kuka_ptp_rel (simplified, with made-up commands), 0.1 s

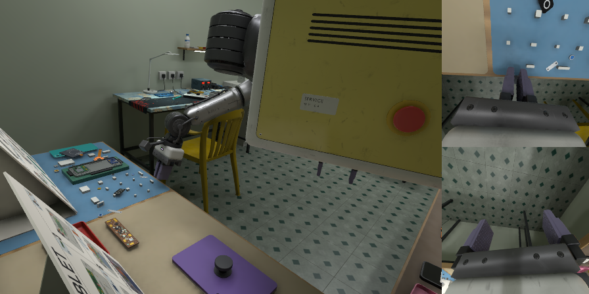R joints 81 18 -116 99 -104 64 -94, 448 -35 908, 0 0 -100, 0 -100 0, 94. L joints 77 -3 131 126 -59 -50 21, 161 484 887, -28 14 -95, 45 89 0, 9. Torso joints 445. Base. Camera -499 28 1310, 87 34 -37, 40 -91 9

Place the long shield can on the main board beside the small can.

R: PTP_REL {A1 0.03, A2 0.04, A3 0.00, A4 -0.01, A5 0.02, A6 0.01, A7 -0.06}
L: PTP_REL {A1 -1.83, A2 1.21, A3 -2.43, A4 -0.45, A5 1.33, A6 -2.58, A7 -6.48}
L: GRIP(7.4)
